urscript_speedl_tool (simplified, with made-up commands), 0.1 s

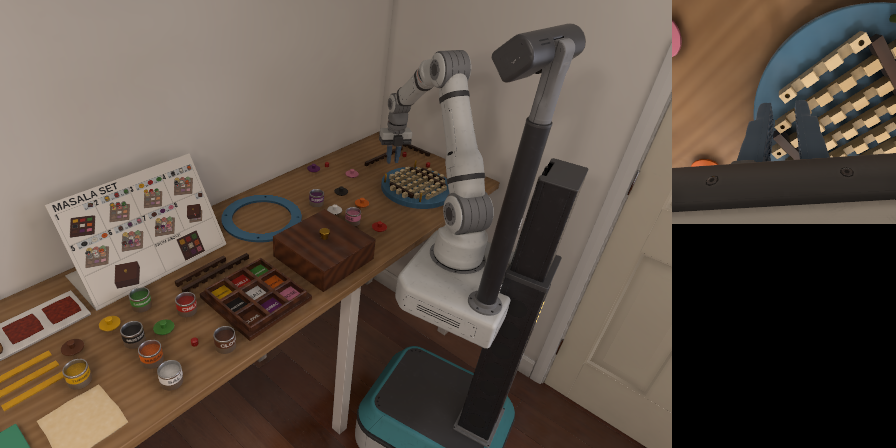R 255 898 1691, 0 100 0, 99 0 16, 19. Base. Camera 1859, 3 58 81, 100 -5 0

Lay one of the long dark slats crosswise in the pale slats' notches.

speedl(in_tool([0.196, -0.073, 0.004, 0.05, 0.04, 1.31]), a=5)
rq_move(211)
set_base([0.000, 0.000, 0.00])
